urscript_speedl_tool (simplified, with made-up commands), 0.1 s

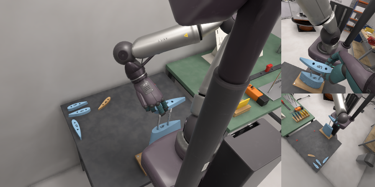R 98 633 565, 31 94 16, 45 0 -89, 22, tips 15 27 124, 24 64 126, 6 64 125, -10 43 56, -22 42 51. Base. Camera 1041, 3 71 71, 100 -4 0

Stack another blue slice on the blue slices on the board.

speedl(in_tool([-0.007, 0.013, 0.001, 0.04, 0.00, 0.02]), a=5)
rq_move(236)
set_thumb([0.000, 0.000, 0.000])
set_index([0.000, 0.000, 0.000])
set_middle([0.000, 0.000, 0.000])
set_ring([0.000, 0.000, 0.000])
set_little([0.000, 0.000, 0.000])
set_base([0.000, 0.000, 0.00])
